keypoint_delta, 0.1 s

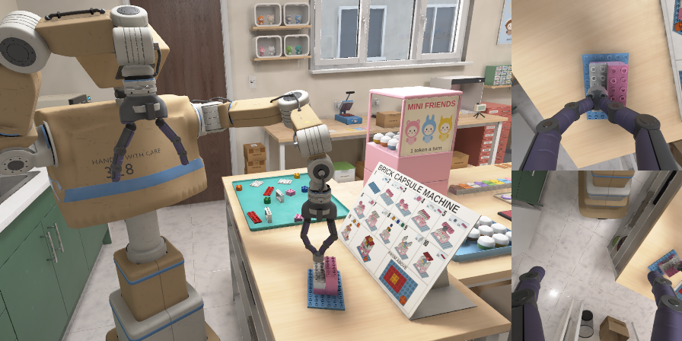R -226 210 660, 0 100 0, 79 0 61, 126, tips 0 -74 146, 0 74 147. L 150 511 800, 0 100 0, 99 0 -14, 6, tips 0 10 146, 0 -12 148. Base. Camera 629, -1 33 94, 100 4 0

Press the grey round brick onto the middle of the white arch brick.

R500500500 L499505492495500502506500500t500484492i500525487 B500500500
